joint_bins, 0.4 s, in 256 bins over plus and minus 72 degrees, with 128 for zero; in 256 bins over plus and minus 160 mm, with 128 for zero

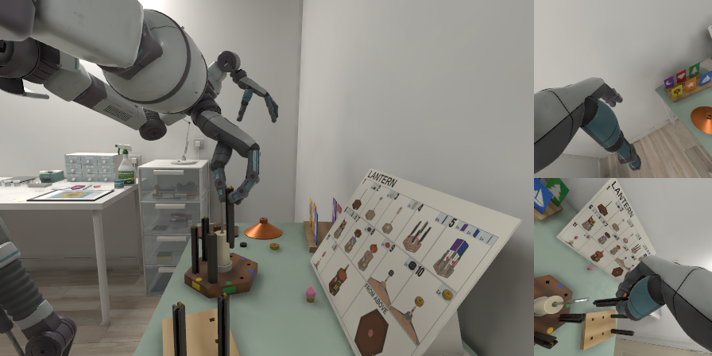R joints 100 38 -97 118 44 -111 85, 626 -160 234, -12 -43 -89, 96 -29 0, 4, tips 22 45 153, 33 70 154, 9 69 154. L joints 55 57 -8 103 56 -92 15, 701 502 398, 0 0 -100, -100 0 0, 119, tips 21 14 152, 30 -130 154, 6 -130 154. Torso joints 521. Base. Camera 657 -726 371, 7 98 -18, 100 -7 2

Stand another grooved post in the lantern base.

137 110 110 106 150 131 160 0 128 128 128 128 128 128 128 128 128 128 128 128 128 128 128 128 255 128 128 128 128 128 128 128 128 128 128 128 128 128
